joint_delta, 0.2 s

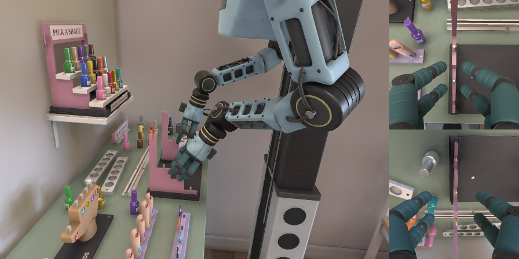R joints -50 17 -10 123 -2 -55 -72, 214 -219 111, 29 3 -96, -4 100 2, 59, tips 19 -38 131, 19 37 131, -19 37 131, -19 -38 131. L joints -34 1 -50 93 -62 -55 162, 209 -9 94, 57 2 -82, 1 -100 -1, 19, tips 19 18 131, 19 -18 131, -19 -18 131, -19 18 131. Torso joints 930. Base. Camera 127 686 511, 5 -93 -37, -100 -8 6

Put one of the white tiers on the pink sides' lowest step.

R490624539523622476416502t500500500i500502500m500502500r500498500 L481541490594583482362501t500500501i500500500m500500500r500500500 B500500500
